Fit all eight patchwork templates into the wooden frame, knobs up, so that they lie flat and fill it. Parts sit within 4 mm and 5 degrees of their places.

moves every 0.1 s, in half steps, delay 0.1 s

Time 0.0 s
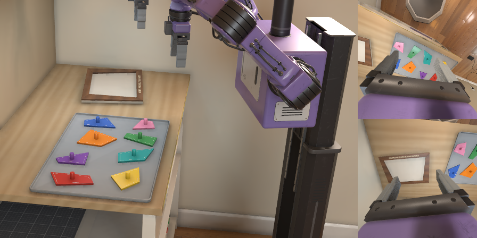C525 R469649773500600500518500402094e537581726 L505651682500600500518500402094e538597605

hold
L495500492500498500500
L488500481500494500500
L475500458500486500500
L458500431500476500500
L446500398500468500500
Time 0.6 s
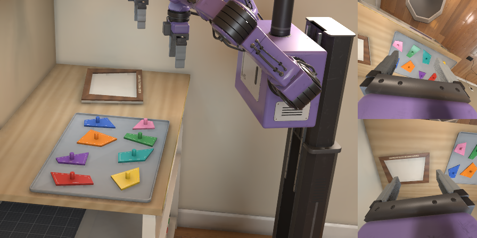C525 R469649773500600500518500402094e537581726 L502651678500600500523500403094e539597601

L437500371500460500500
L439500342500452500500
L444500322500448500500
L454500305500444500500
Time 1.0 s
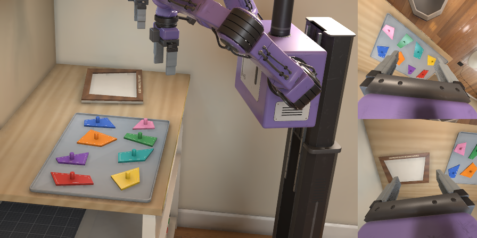C525 R469649773500600500518500402094e537581726 L492651657500600501544500410094e544600588

L467500294498442500500
L485500289498440500500
L501500289498440500500
L518500298498442500500
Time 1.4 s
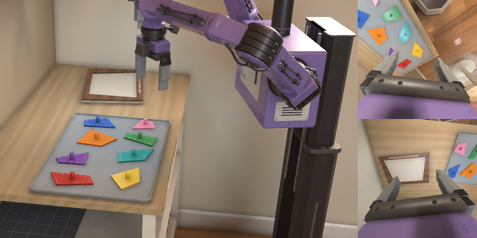C525 R469649773500600500518500402094e537581726 L487651624500600501571501429094e556604573

L531500311498446500500
L539500334498452498500
L543500358498458498500
L539498391498466498500
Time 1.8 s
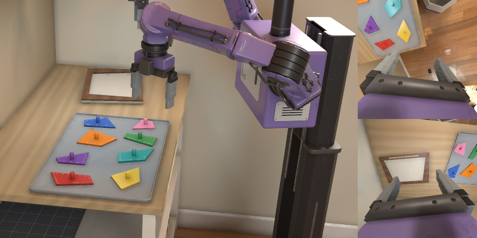C525 R469649773500600500518500402094e537581726 L491651594500600501588501453094e570610563

L532498421498476500500
L520498452498484500500
L510498475
hold
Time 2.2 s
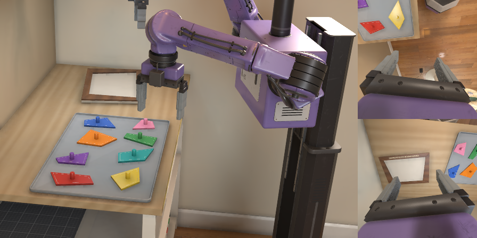C525 R469649773500600500518500402094e537581726 L496651581500600501594501466094e576613560

hold
hold
hold
R500502496502498498500
R499510490504494494500
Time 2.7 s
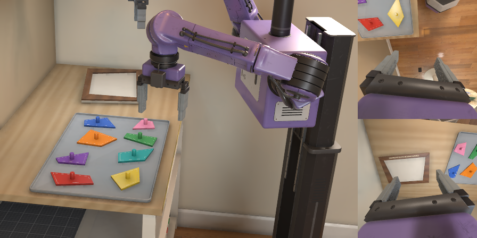C525 R469649773500600500518500402094e537581726 L496651580500600500594500467094e576613560

R499522482505486488500e492504499
R498536470509476481500e488506501
R499548460512468477500e484508499
R498560448516458471500e480512496
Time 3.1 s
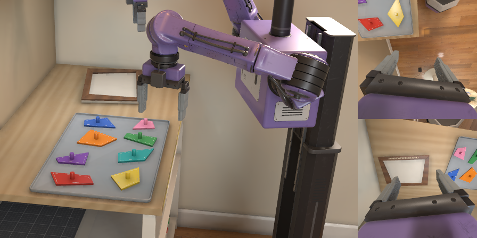C525 R468653770507600504527502404094e535582726 L496651581500600500594500467094e576613560

R499566438517448467500e473516494
R496572428521440462500e469518492
R495576418523430462500e467522493
R493578406523422462500e465524491
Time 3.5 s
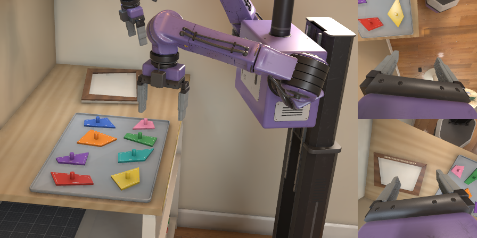C525 R468664760523596519554503416094e530585724 L496651581500600500594500467094e576613560

R489580393521414464500e465526491
R486578379520408468500e465528489
R485574363516402475500e465530489
R486568347512400479500e467530491
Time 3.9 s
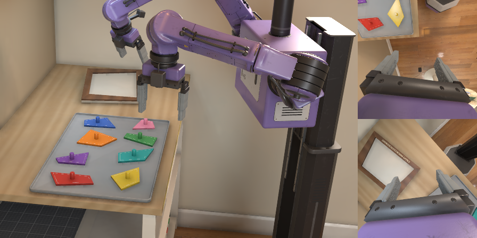C525 R466677742527586543587497451094e524590723 L496651581500600500594500467094e576613560

R488562328507398483500e465532491
R495558312497400488500e463534493
R508552297487408491500e460538497
R523546291479418492500e454544504
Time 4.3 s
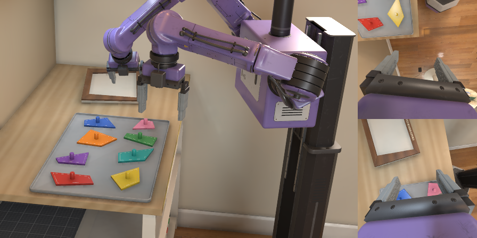C525 R464687714506583556599489506094e518596721 L496651580500600500594500467094e576613560

R538534294471432490500e449552510
R547522306463446489500e447556514
R550508321459460487500e445562520
R546492344457470485500e448564522
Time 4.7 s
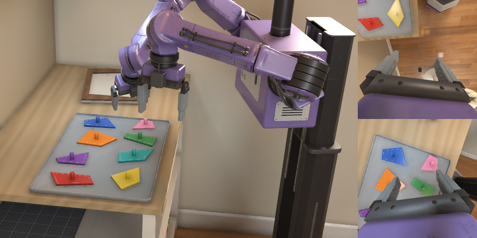C525 R470693681492590542589488545094e510604722 L496651580500600500594500467094e576613560

R537480367457480485500e450564526
R525470392459488487500e456560526
R515466413463496489500e462558525
R505466433467500491500e470550522
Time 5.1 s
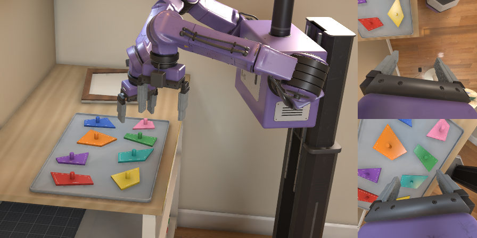C525 R475690659495598519582493557094e503614726 L496651580500600500594500467094e576613560

R498468450471502492500e476544520
R493472464477502494500e481536518
R494478474484502495500e487528513
R495486484490502497500
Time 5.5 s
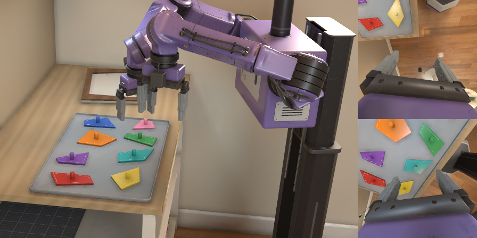C525 R475685651499600504582499557094e499621729 L496651580500600500594500467094e576613560

hold
hold
hold
hold
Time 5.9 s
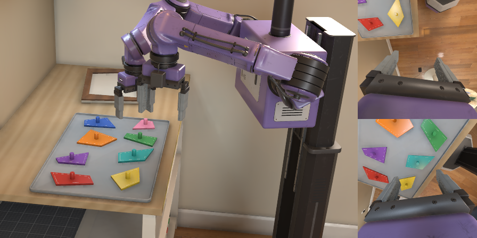C525 R474683649500600500582500557094e499622729 L496651580500600500594500467094e576613560

R502516502500500500460
R502538502500500500460
R500566502500500500460
R500586500500500500475e488542499
R500598500e486554497
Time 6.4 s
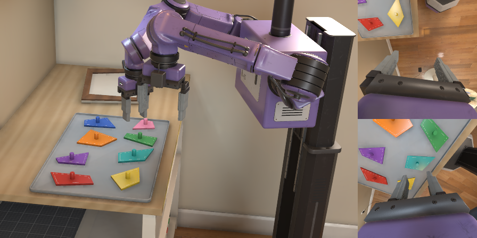C525 R475690649500600500582500557034e498625729 L496651580500600500594500467094e576613560

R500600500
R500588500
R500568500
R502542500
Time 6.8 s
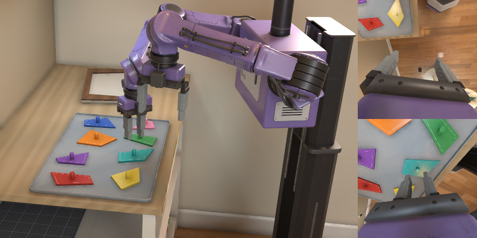C525 R474705649500600501582500557033e496633728 L496651580500600500594500467094e576613560

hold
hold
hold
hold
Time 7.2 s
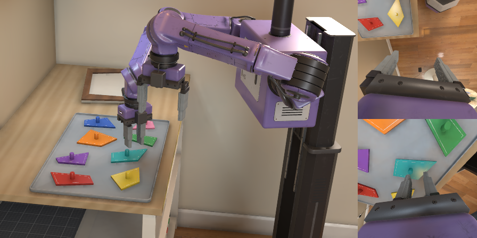C525 R475709649500600500582500557033e496634728 L496651580500600500594500467094e576613560

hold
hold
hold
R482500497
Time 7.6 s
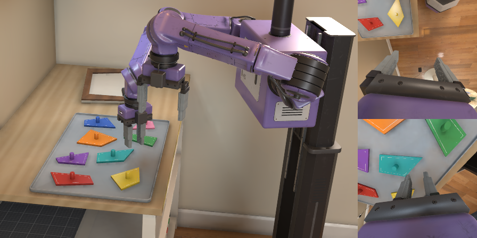C525 R475709649500600500582500557033e496634728 L496651580500600500594500467094e576613560

R461500495
R439500491
R425500488
R427500490e507532463
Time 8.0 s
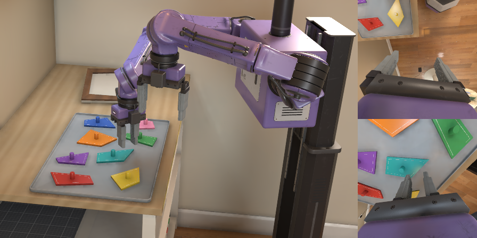C525 R467709648500600500582500557033e497636724 L496651581500600500594500467094e576613560

R439500491
R461500495
hold
hold
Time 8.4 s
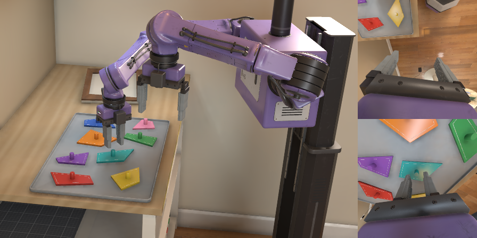C525 R459709647500600500582500557033e498640720 L496651580500600500594500467094e576613560

hold
hold
R500512500
R498526500
R500536500
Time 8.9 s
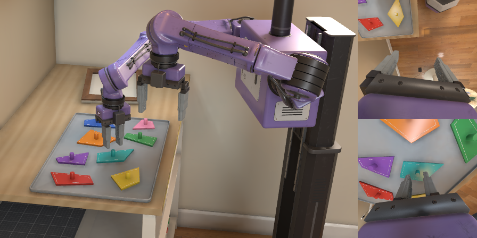C525 R459711647500600500582500557033e498641719 L496651580500600500594500467094e576613560

R500538500
R500532500
R500526500
R500516500
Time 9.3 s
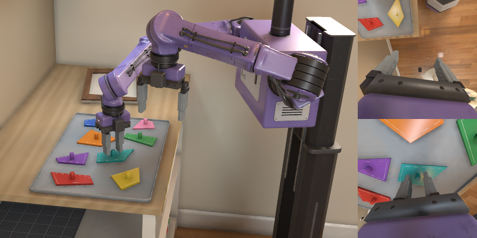C525 R458716647500600500582500557033e498644719 L496651580500600500594500467094e576613560

hold
hold
hold
R500500500500500500475
hold
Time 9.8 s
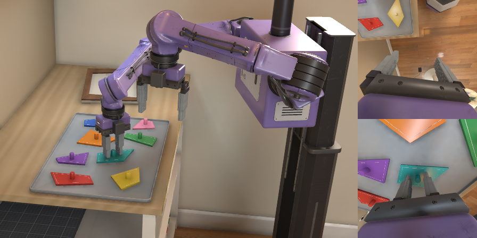C525 R458718647500600500582500557033e498644718 L496651580500600500594500467094e576613560

hold
hold
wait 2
R500482502
R500462506500502500500
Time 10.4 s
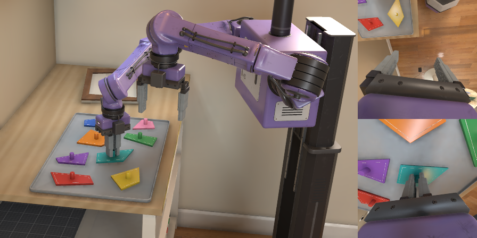C525 R458717647500600500582500557013e498644718 L496651580500600500594500467094e576613560

R500436520500510500500
R499424540500520500500e486454551
R496428575500538498500
R493444609500556498500
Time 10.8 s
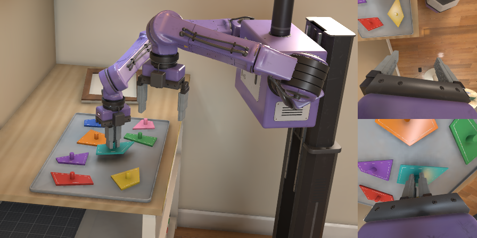C525 R458708650499600500586500551013e496637726 L496651580500600500594500467094e576613560

R491466639500572498500
R492484657500582498500e497450641
R493494665500586498500e510458646
R493498669500588498500e519466641
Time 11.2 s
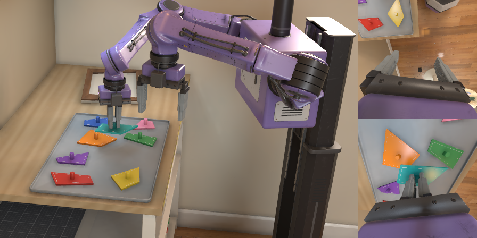C525 R457702672500600500599501514013e495628748 L496651580500600500594500467094e576613560

R493500669502590498500e531468634
R493500669502590498500e538474627
R493502669502590498500e548478623
R491502669502590498500e554488618
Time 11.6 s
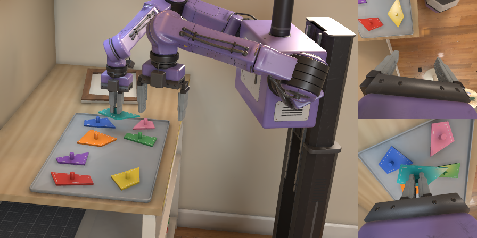C525 R456702699500600500594500465013e501623769 L496651581500600500594500467094e576613560

R491502669502590500500e559494612
R491502669502588500500e562500603
R491502669500588500500e568506599
R492502671500588498500e569512591
